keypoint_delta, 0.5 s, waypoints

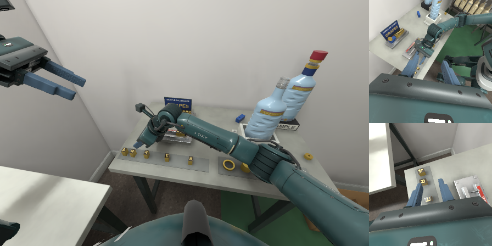R -179 404 360, -65 74 16, 24 -1 97, 40. L -256 138 289, 74 66 16, 22 0 -98, 57. Base. Camera 1238, 0 65 76, 100 0 0

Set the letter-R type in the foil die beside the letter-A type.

R464524478499500504501500504 L500501499 B500500500
